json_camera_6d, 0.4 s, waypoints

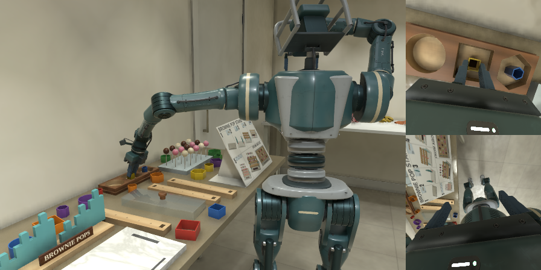R 427 -273 1339, 2 98 21, 98 3 -19, 110. L -340 183 1463, -32 87 38, 48 -19 85, 25. Base. Camera 527, -2 -98 -21
{"right": {"position": [0.427, -0.273, 1.339], "rotation": [0.190, -0.212, 0.959, 0.982, 0.026, -0.189], "gripper": 0.110}, "left": {"position": [-0.340, 0.183, 1.463], "rotation": [-0.815, -0.455, 0.360, 0.484, -0.191, 0.854], "gripper": 0.025}, "base": [0.000, 0.000, 0.000]}

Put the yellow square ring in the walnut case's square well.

{"right": {"position": [0.427, -0.274, 1.339], "rotation": [0.190, -0.212, 0.958, 0.982, 0.026, -0.189], "gripper": 0.110}, "left": {"position": [-0.340, 0.183, 1.464], "rotation": [-0.814, -0.455, 0.360, 0.484, -0.190, 0.854], "gripper": 0.040}, "base": [0.000, 0.000, 0.000]}
